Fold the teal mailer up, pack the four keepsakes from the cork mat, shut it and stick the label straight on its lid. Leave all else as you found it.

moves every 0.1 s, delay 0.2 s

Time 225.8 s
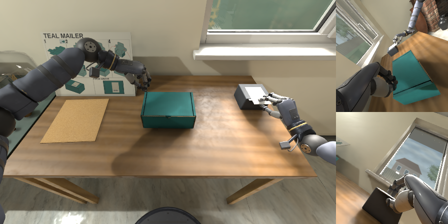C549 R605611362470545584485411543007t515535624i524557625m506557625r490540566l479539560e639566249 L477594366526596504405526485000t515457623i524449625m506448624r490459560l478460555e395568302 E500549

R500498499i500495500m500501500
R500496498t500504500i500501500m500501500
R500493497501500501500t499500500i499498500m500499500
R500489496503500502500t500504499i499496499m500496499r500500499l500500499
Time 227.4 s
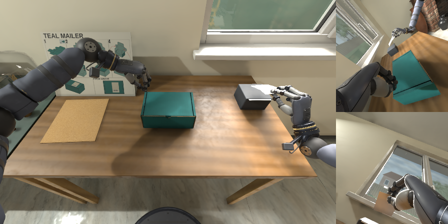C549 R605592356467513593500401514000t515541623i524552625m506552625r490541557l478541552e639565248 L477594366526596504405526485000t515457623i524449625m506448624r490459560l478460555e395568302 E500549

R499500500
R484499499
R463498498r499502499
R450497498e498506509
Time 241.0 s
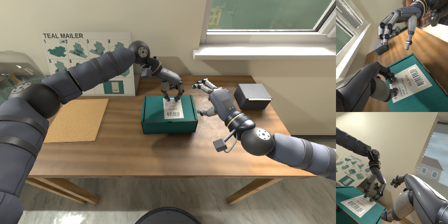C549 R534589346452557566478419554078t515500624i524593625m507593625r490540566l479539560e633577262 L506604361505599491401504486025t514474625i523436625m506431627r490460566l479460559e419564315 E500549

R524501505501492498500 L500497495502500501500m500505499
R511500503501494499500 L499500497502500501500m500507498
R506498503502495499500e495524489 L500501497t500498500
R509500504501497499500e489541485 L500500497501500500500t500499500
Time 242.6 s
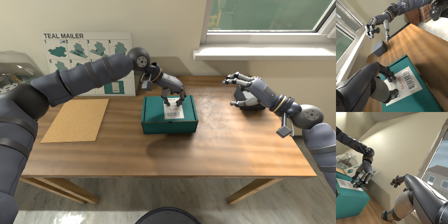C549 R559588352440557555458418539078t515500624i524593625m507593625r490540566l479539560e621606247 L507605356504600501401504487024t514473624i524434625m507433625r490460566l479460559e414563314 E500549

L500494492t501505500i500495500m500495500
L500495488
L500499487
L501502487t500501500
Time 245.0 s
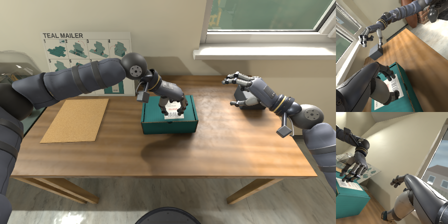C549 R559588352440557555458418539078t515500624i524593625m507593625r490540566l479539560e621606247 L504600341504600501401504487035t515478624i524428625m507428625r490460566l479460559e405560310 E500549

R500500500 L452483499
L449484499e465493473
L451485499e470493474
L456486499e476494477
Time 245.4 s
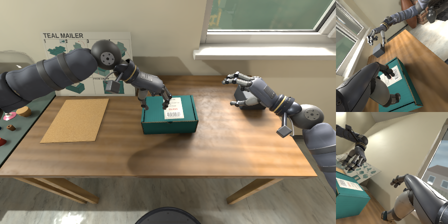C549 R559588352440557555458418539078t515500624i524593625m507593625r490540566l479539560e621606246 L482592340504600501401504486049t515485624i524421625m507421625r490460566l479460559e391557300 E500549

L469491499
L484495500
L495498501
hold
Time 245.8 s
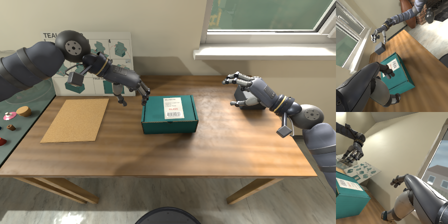C549 R559588352440557555458418539078t515500624i524593625m507593625r490540566l479539560e621606247 L470588340504600501401504487049t515485624i524421625m507421625r490460566l479460559e383556292 E500549

hold
L500500499
hold
hold
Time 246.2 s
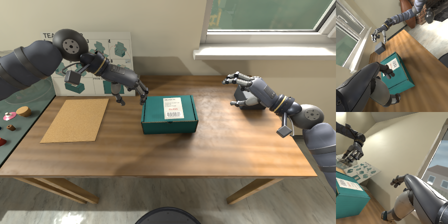C549 R559588352440557555458418539078t515500624i524593625m507593625r490540566l479539560e621606247 L470588340504600501401504487049t515485624i524421625m507421625r490460566l479460559e383556292 E500549

R500500499
R500499498
hold
hold
hold
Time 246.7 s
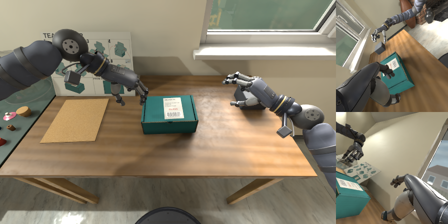C549 R559588352440557555458418539078t515500624i524593625m507593625r490540566l479539560e621606246 L470588340504600501401504487049t515485624i524421625m507421625r490460566l479460559e383556292 E500549

hold
hold
hold
hold
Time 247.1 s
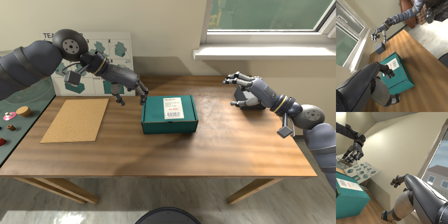C549 R559588352440557555458418539078t515500624i524593625m507593625r490540566l479539560e621606246 L470588340504600501401504487049t515485624i524421625m507421625r490460566l479460559e383556292 E500549

hold
hold
hold
hold
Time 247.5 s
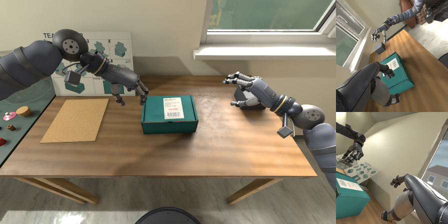C549 R559588352440557555458418539078t515500624i524593625m507593625r490540566l479539560e621606246 L470588340504600501401504487049t515485624i524421625m507421625r490460566l479460559e383556292 E500549

done
